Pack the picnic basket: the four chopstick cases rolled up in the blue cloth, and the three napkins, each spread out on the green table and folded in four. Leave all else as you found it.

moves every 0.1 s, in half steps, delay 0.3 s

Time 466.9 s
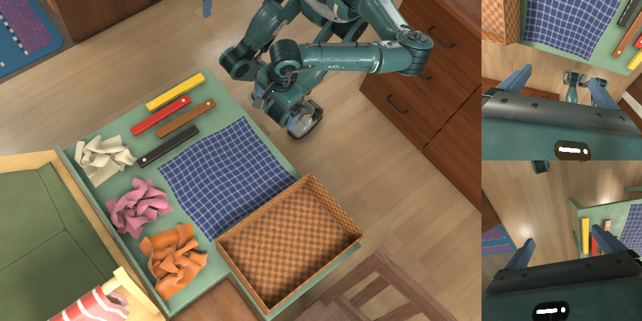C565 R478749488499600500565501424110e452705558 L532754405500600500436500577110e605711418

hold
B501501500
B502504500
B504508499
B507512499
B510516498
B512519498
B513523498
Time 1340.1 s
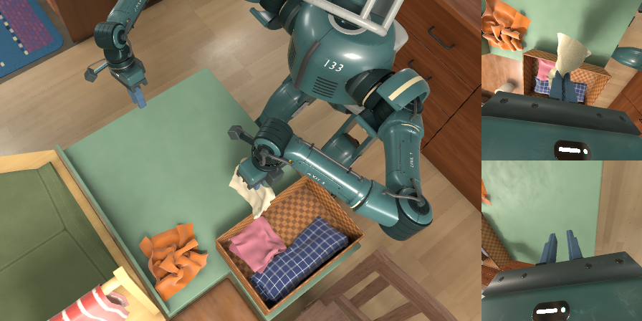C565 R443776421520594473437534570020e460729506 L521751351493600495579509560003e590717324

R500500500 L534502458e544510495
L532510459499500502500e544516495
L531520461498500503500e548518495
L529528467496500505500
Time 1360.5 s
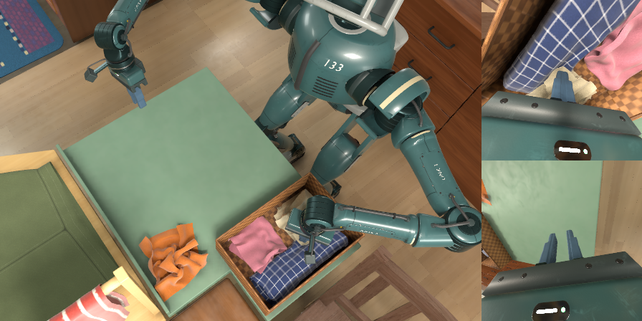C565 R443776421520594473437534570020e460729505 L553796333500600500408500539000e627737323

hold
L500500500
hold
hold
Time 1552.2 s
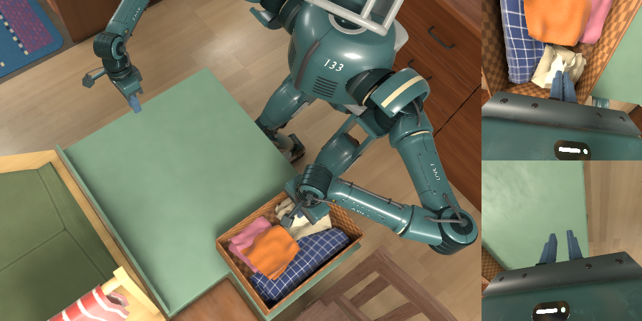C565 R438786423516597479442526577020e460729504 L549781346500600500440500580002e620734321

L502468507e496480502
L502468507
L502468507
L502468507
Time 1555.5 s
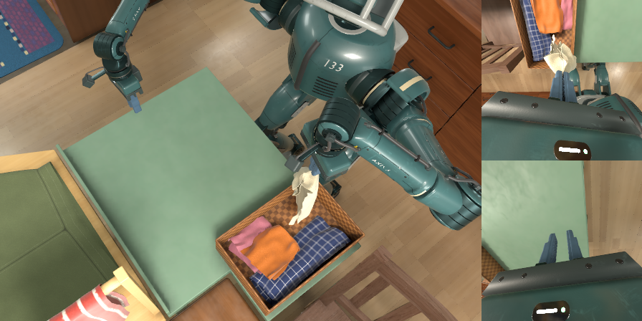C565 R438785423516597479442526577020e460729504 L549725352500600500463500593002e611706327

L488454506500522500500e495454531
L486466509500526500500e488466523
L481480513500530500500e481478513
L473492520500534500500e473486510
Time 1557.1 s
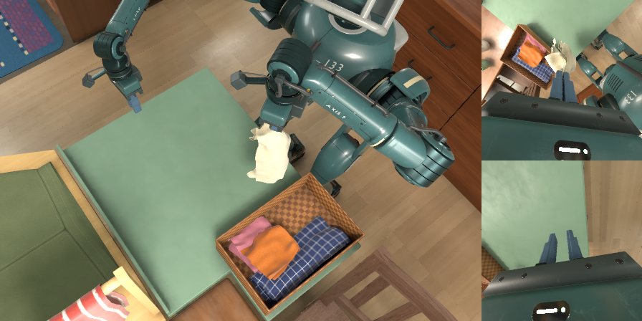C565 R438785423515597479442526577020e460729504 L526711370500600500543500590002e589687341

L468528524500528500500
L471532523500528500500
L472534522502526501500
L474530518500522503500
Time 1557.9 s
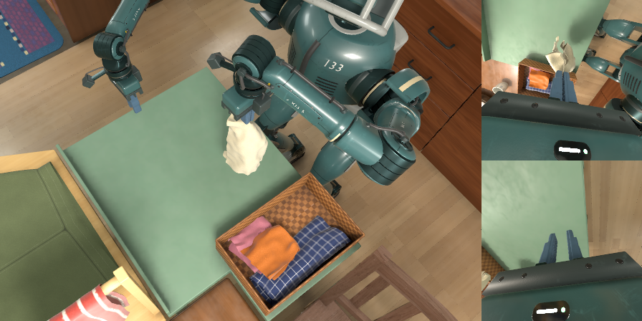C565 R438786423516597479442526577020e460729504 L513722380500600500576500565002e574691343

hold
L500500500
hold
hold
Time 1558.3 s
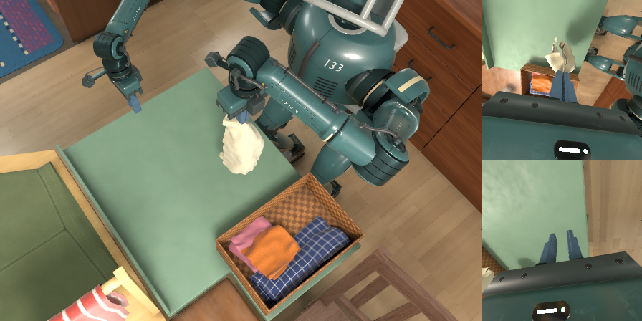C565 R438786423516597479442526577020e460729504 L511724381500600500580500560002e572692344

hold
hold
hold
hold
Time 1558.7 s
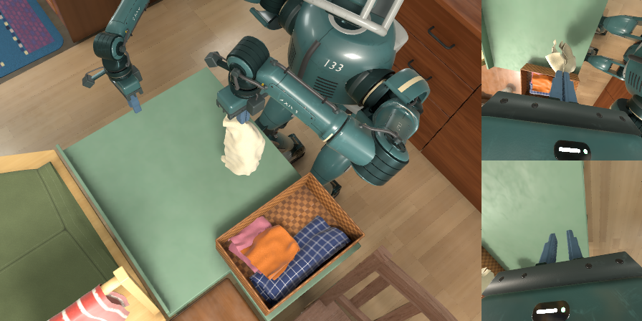C565 R438786423516597479442526577020e460729504 L511724381500600500580500560002e572692344

hold
hold
hold
hold
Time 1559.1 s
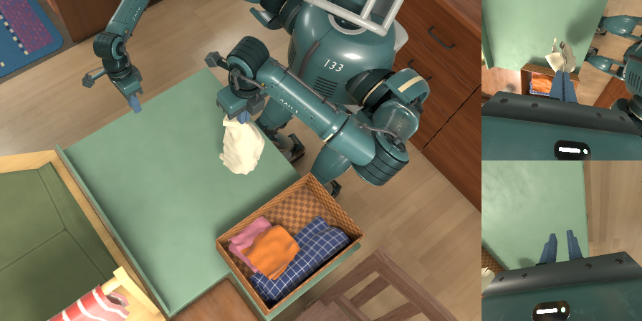C565 R438786423516597479442526577020e460729504 L511724381500600500580500560002e572692344

hold
hold
hold
R498500499 L502504497
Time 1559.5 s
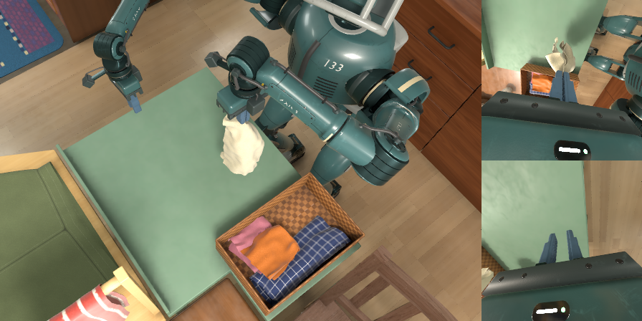C565 R438786423516597479442526577020e460729504 L511724381500600500580500560002e572692344

L503510492e508500496
R496498499 L505518486e513504489
R491496498500498500500 L507526483
R490496497 L508536479
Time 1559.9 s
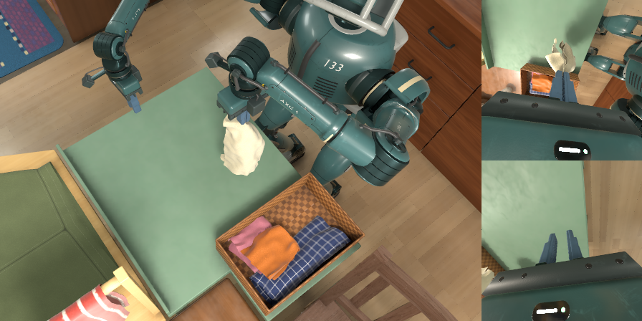C565 R438786423516597479442526577020e460729503 L511725380500600500580500560002e572693343

R488498496502498501500 L505540479
R488496496500496503500 L502544484
R488496496499496502500 L500546490
R488496496499496502500 L494546498
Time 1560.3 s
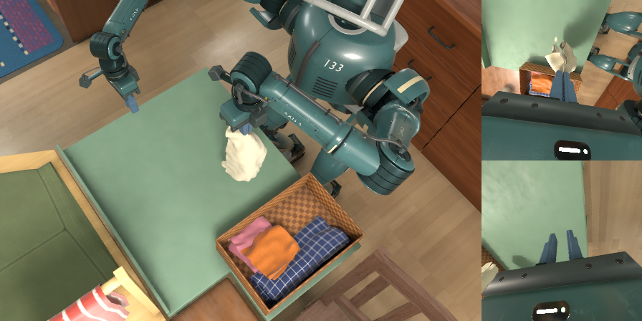C565 R436785423516597479441526576020e459729502 L512731376500600500580500560002e574695340

R488498496500494500500 L488544509e490510497
R490496497500494500500 L484540518e482506504
R492496497499494502500 L481538523e477508508
R492498497499496502500 L479536525
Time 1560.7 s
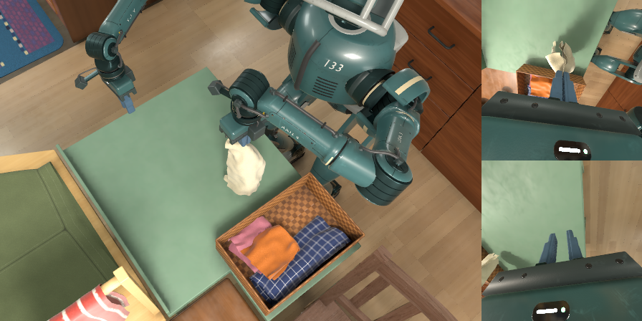C565 R434784422515597479438525574020e459729500 L512741375500600500580500561002e575700336

R491498496499496502500 L478534526
R490498497499496502500 L478534526
R491496498499496502500 L478536526
R492496497500496500500 L478536526
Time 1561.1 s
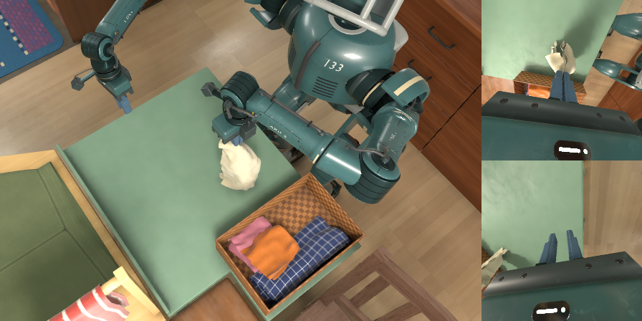C565 R432783421515597479435526572020e459729499 L507749380500600500580500560002e570701338

R491498496500496500500 L479534525
R491498496499496502500 L478534526
R492498497 L478534526e473508517
R492498497500498500500 L478534526e473508520
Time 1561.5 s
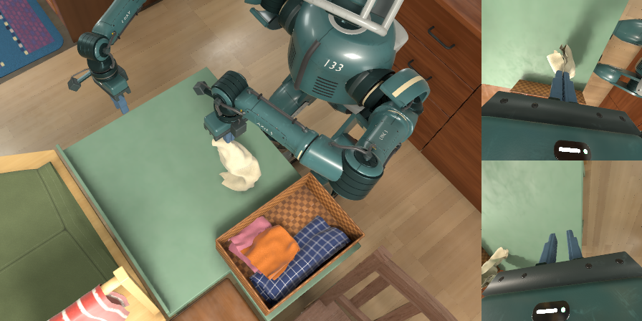C565 R430783420516597480433526569020e459729497 L503757385500600500580500560002e563704341

R492498497500496500500 L478534526e473510520
R492498497 L477534528
R492498497499498502500 L477532528
R492500497499496502500 L480534527
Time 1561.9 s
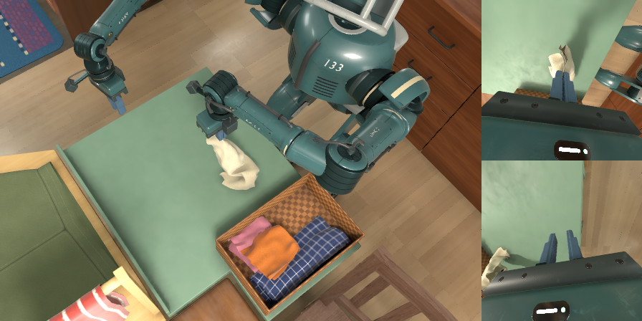C565 R428782419516597479431526568020e458729495 L498765391500600500580500560002e557706344

R492498497 L478534526
R492496497500496500500 L477534528
R492496497500496500500 L477532528
R491498498499496502500 L478534526
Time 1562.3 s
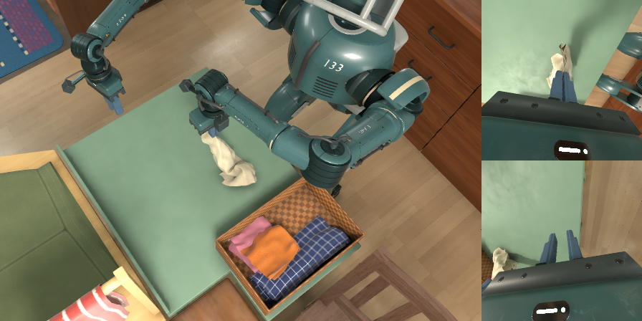C565 R426782419515597479429525566020e458729494 L493772397500600500580500560002e551710349

R491498498499496502500 L478534526
R491498498499496502500 L478534526
R492498497500496500500 L478534526e477516528
R492498497500496500500 L479534529e478514531
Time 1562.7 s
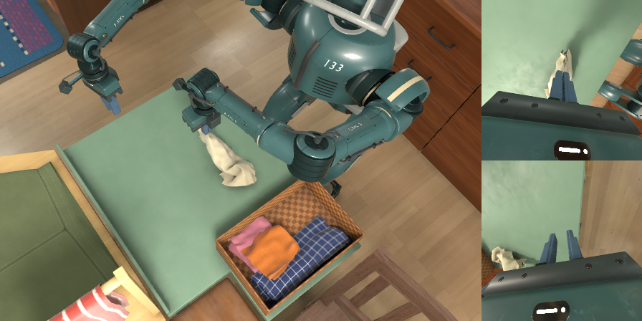C565 R424781418515597479427525563020e458729492 L488779403500600500580500561002e545714354

R494498498 L478532531
R496498499499496502500 L476530529
R495498496 L474528528
R495500496 L474528528
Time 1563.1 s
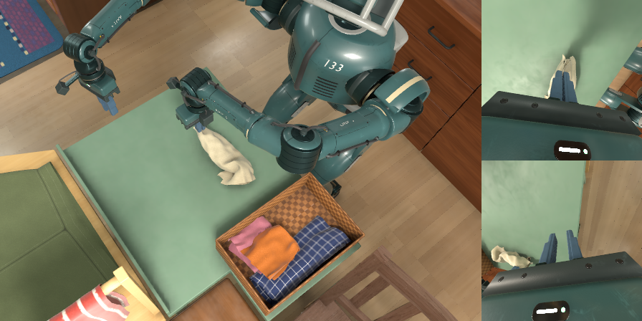C565 R423781418516597479425525561020e458729490 L483787409500600500580500561002e539718360

R497500498500498500500 L473526530
R497500498 L474524533
L474524533
R498502499 L474520528
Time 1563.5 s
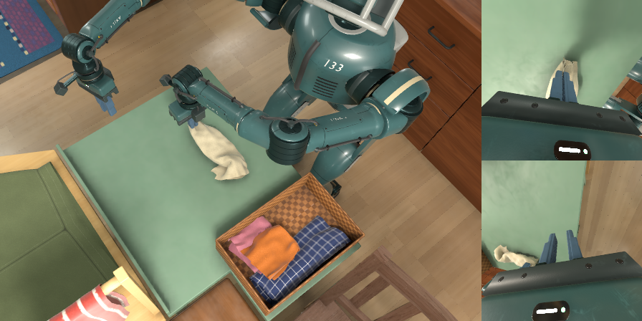C565 R422780417516597479424525560020e458729489 L477793415500600500580500561002e534724367

R498500499 L478516523
R498500499500498500500 L484512518
L492508511e494504518
L496502505e497494510
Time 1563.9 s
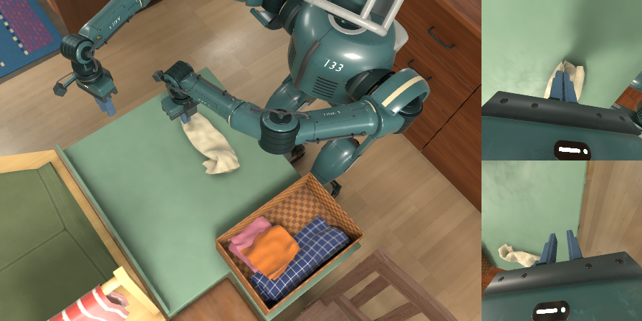C565 R421781417516597479424525559020e458729488 L471798421500600500580500561002e530729376

Le500494503
hold
hold
L500500500500500500510
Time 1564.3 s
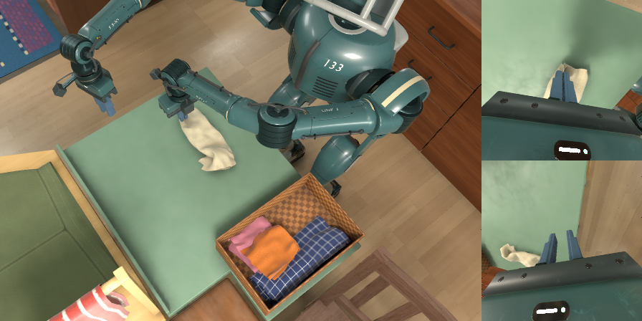C565 R421780417516597479423525559020e458729488 L470799423500600500580500561002e529730380

L500500500500500500505
L498500499500502500511
L498498499
L500496500500500500506
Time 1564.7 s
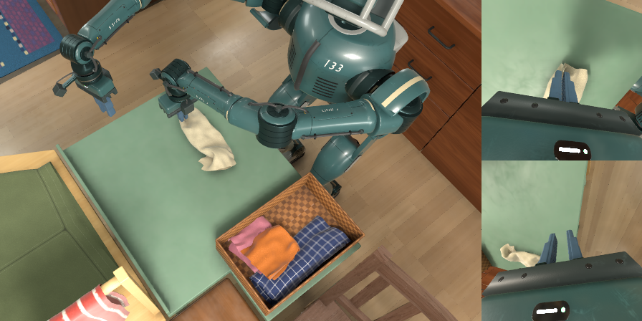C565 R421780417516597479423525559020e458729488 L470799423500600500580500561008e529730380

hold
L500498500
hold
hold
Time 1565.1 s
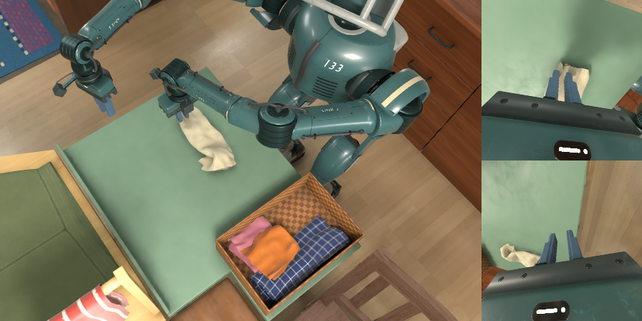C565 R421780417516597479423525559020e458729488 L470798423500600500580500560012e529730380

hold
L498494499
L498484499
L500470497
L502460491500500500505
L505456479
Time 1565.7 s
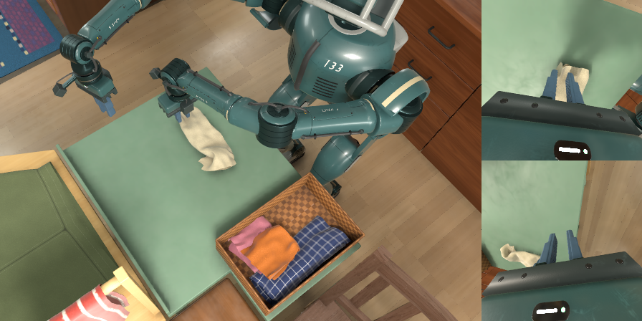C565 R421781417516597479423525559020e458729488 L469798423500600500580500560018e529729380

L510458465500504500503
L517468453501508498500
L522480447501510498500e521480448
L525488442500510500500e527478443
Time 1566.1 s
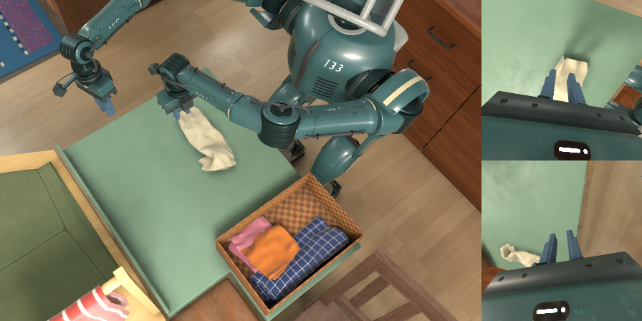C565 R421781417516597479423525559020e458729488 L470790421500600500580500560023e530725378

L525490442500510500500
L525492442500510500500
L525494442500510500503
L527496443500512500500
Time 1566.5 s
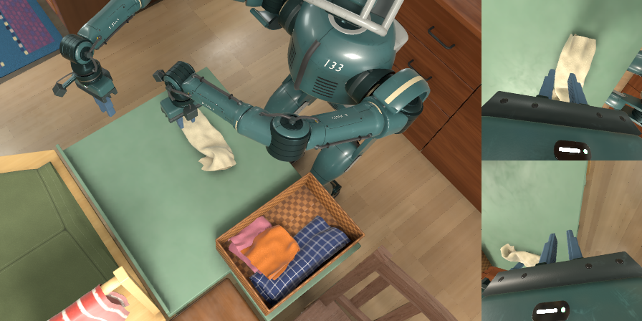C565 R421780417516597479423525559020e458729488 L474785410500600500584500555026e535721367

L528498441500512500500
L527498443500512500500e532496456
L529500444500512497500e535494459
L530500442500512497500e537496460
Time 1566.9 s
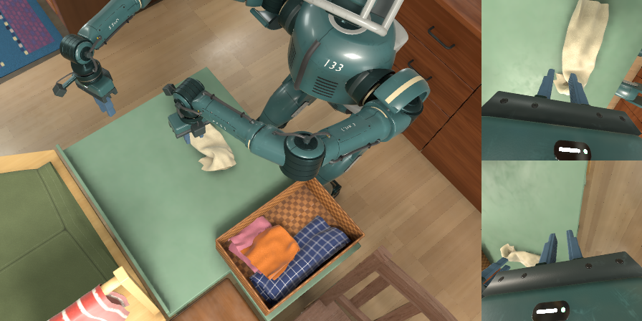C565 R421781417516597479423525559020e458729488 L480783397499600500588500548029e542720355

L530500442500512500500e537498460
L529500444500512500500
L530500442500514500500
L530502445500514500500
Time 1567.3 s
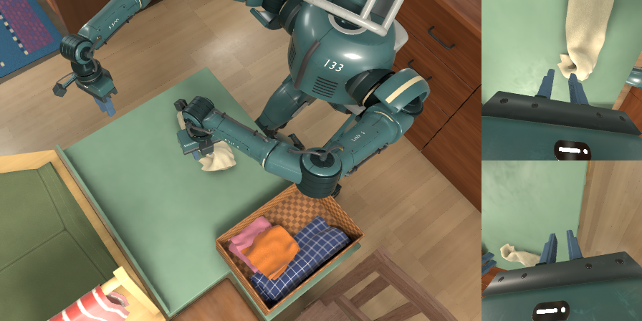C565 R421781417516597479423525559020e458729488 L487783385500600500592500539029e550719345

L530500445500514500500
L528500451498514499500
L524500458498512499500e533498479
L517500470500508500500e525496486
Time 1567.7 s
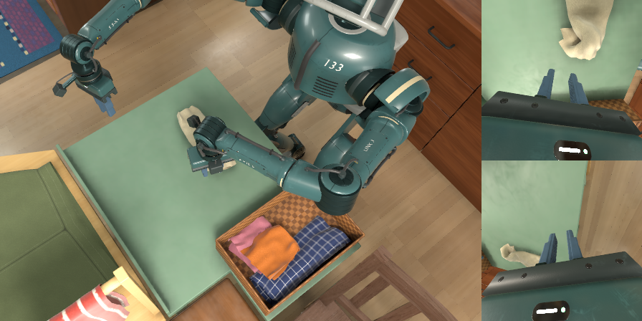C565 R421781417516597479423525559020e458729488 L493783373500600501595500530029e559720337

L510500483500504500500
L504500491
hold
hold
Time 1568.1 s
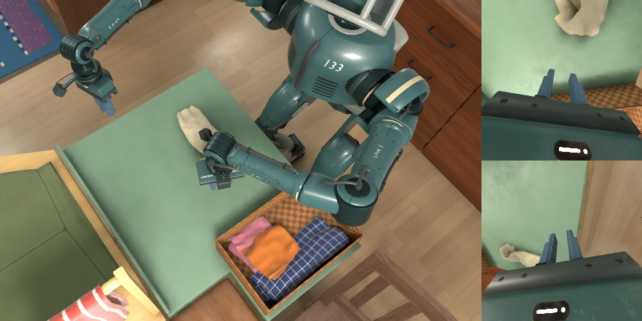C565 R421781417516597479423525559020e458729488 L499783364500600500598500521029e566720332

hold
L500500503500504500500
L499500504500508500500
L497502508500516500500
L495504511500524500500
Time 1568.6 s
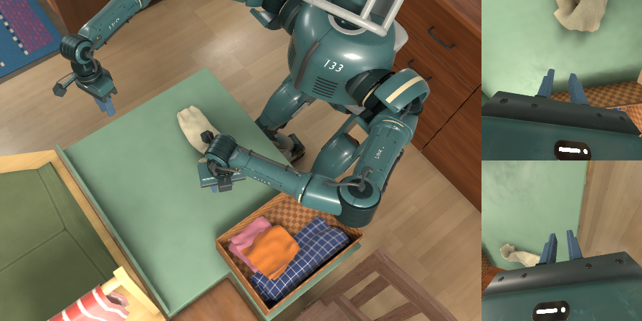C565 R421780417516597479423525559020e458729488 L499783363500600500598500521029e567720332

L492504514500530500500
L493504517500532500500
L493504517500534500500
L494506515500534500500
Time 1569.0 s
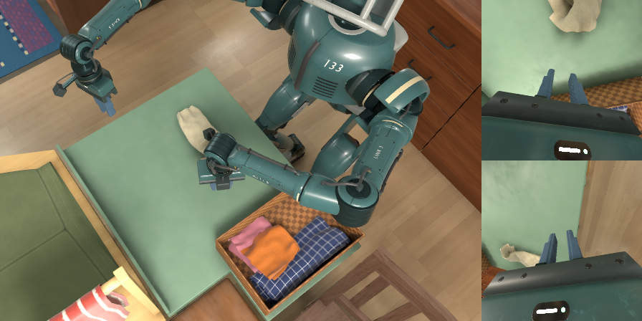C565 R421780417516597479423525559020e458729488 L499783364500600500599500512029e566721332

L494506515502534501500e491500506
L493506517502534501503
L493506517500534500500
L494508515500534500500
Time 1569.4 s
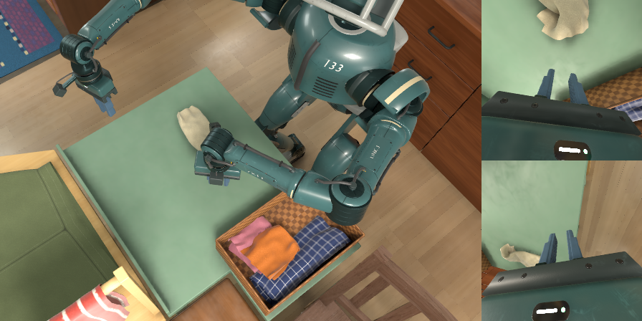C565 R421781417516597479423525559020e458729488 L497785368500600500599500484029e563722333

L494506515500534500500
L494506515499534502500
L493508517499534502500
L494508518500536500500
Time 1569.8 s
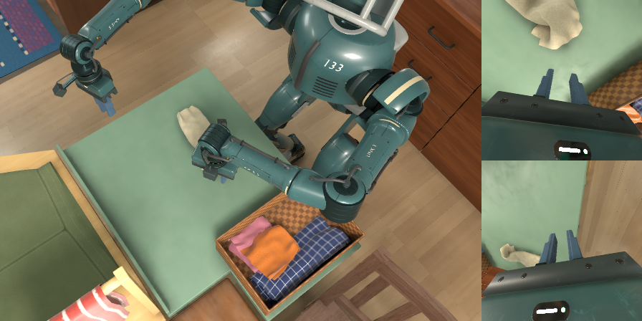C565 R421781417516597479423525559020e458729488 L495786371500600500591500459032e560723335

L494508515500534500500e488502509
L494510515502534501500e490502507
L494510518502534501500
L495510516500534500500
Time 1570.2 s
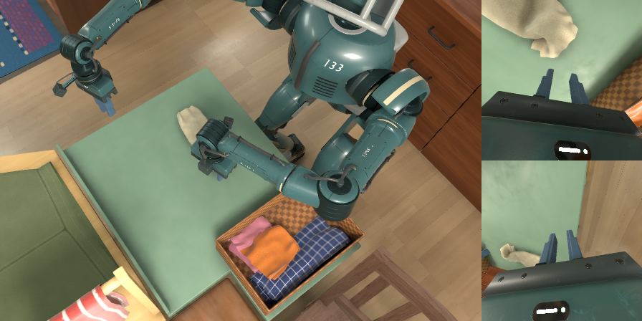C565 R421781417516597479423525559020e458729488 L494788375500600500577500437032e558725336

L494512515500534500500
L494512515500534500503
L494512515500534500500
L494512515500534500500
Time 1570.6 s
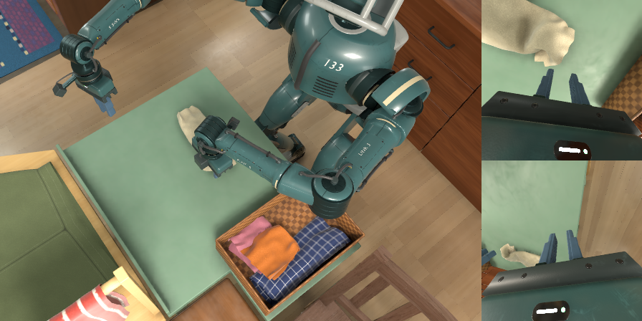C565 R421781417516597479423525559020e458729488 L493790378500600500559500419032e555726338

L494512515502532501500
L496510512502526501500
L498506509500518500500e496496505
L498504506500512500500
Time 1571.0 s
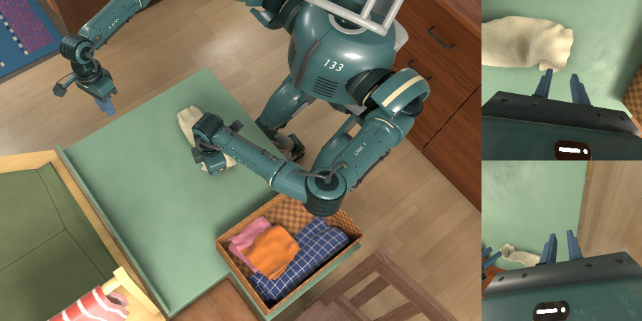C565 R421781417516597479423525559020e458729488 L491792382501600500536500407035e552729340

hold
hold
hold
L500504500
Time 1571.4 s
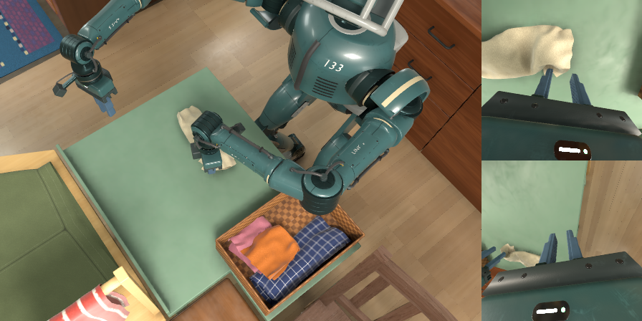C565 R421781417516597479423525559020e458729488 L490794384500600500521500402035e551729341

L500506500
L502510501
L502516501499500502503
L503520500
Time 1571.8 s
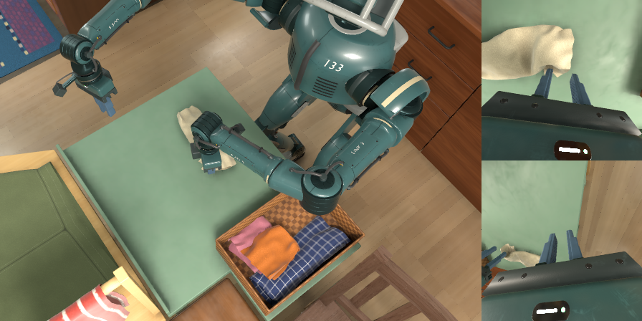C565 R421780417516597479423525559020e458729488 L490795384500600501521501402035e551729341

L503522500500500500500
L502522501
L502518501
L500512500
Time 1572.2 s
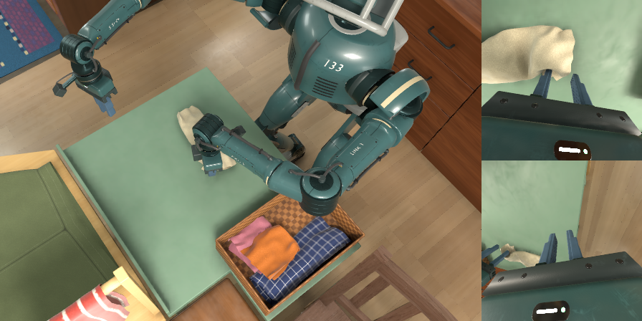C565 R421780417516597479423525559020e458729488 L491798384500600500521500402038e551731341

L500508500
hold
hold
hold
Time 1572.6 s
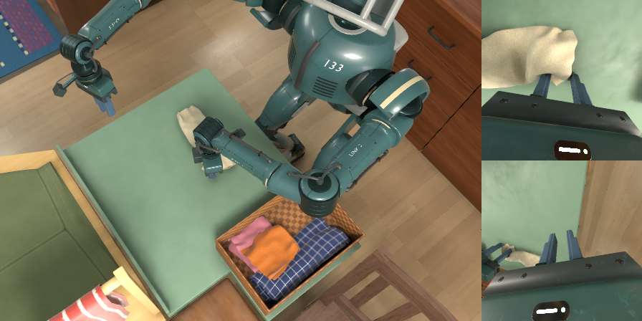C565 R421781417516597479423525559020e458729488 L491802384500600500521500402038e551733341

L500500500500500500496
hold
L501500498
hold
L500500500500500500496
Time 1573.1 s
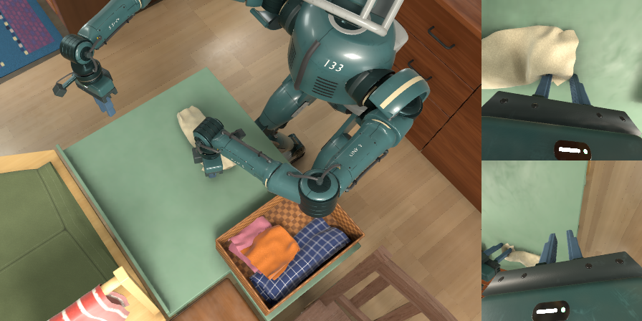C565 R421781417516597479423525559020e458729488 L491802384500600500521500402034e551733341

hold
L500500500
hold
hold
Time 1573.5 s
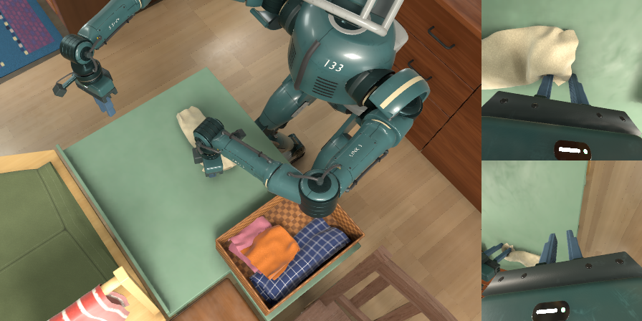C565 R421781417516597479423525559020e458729488 L491802384500600500521500402030e551733341

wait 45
L500500500500500500495
hold
hold
hold
L498500499500500500496
hold
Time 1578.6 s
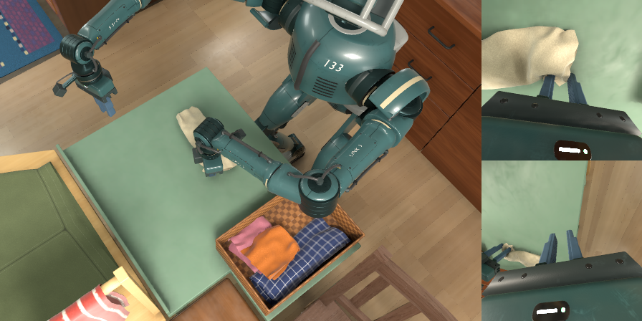C565 R421781417516597479423525559020e458729488 L491802384500600500521500402025e551733341

L501500498
hold
L500500500
L500500500500500500496
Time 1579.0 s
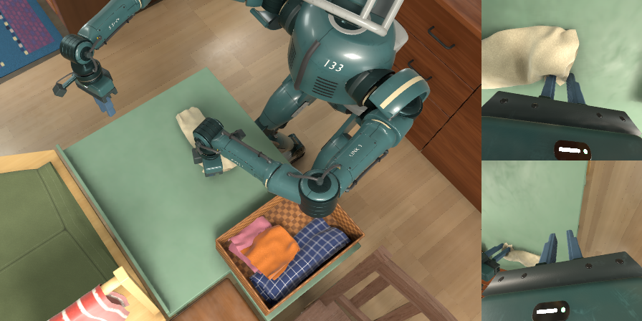C565 R421781417516597479423525559020e458729488 L491802384500600500521500402021e551733341

hold
hold
L500500500500500500496
hold
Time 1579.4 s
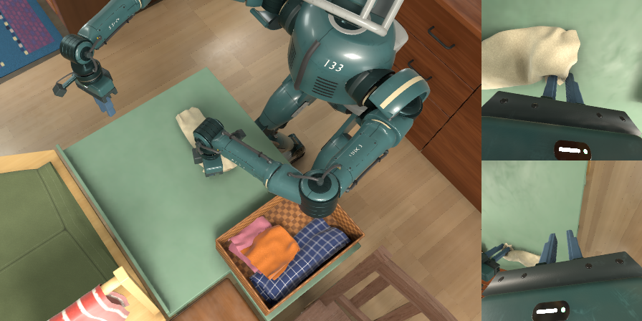C565 R421781417516597479423525559020e458729488 L491802384500600500521500402017e551733341

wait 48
L500500500500500500496
hold
hold
hold
